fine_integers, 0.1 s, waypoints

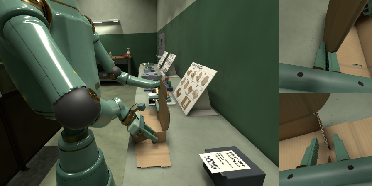R 396 -106 39, 76 -1 -64, -2 -100 -1, 31. L 441 110 60, 1 -91 -41, -100 -1 0, 3. Base. Camera 357 -667 419, -3 95 -31, 100 2 -3
39585,-10640,3902,28480,-311,13253,3115,44127,10983,6016,15205,-15155,9827,256,0,0,0

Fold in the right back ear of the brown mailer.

41357,-10763,2648,28516,-186,13264,2215,43998,10989,5697,15242,-15162,9637,0,15,16,-2
